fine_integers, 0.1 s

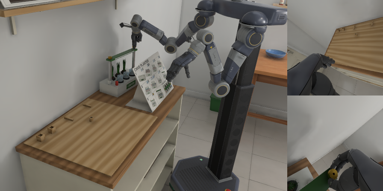R 409 -583 277, 0 0 -100, -40 -92 0, 20, tips 15 29 124, 24 65 125, 6 64 125, -10 43 56, -22 42 51. L 429 146 325, 0 0 -100, -100 0 0, 96, tips 15 12 123, 21 -106 124, 4 -106 125, -13 -107 122, -28 -104 102. Base. Camera 1070 1238 835, -34 -83 -45, -93 36 5
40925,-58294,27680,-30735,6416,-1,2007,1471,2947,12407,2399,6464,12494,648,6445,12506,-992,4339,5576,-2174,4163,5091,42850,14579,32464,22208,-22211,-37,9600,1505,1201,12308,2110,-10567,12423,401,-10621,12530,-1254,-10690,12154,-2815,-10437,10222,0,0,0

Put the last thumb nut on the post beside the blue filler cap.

40971,-58313,28062,-30860,5743,21,1940,1571,2847,12407,2399,6564,12494,648,6545,12506,-1003,4365,5554,-2137,4163,5093,42893,14577,32461,22215,-22215,-37,9600,1501,1198,12309,2112,-10566,12424,401,-10620,12530,-1257,-10690,12154,-2817,-10436,10223,-5,-12,-4
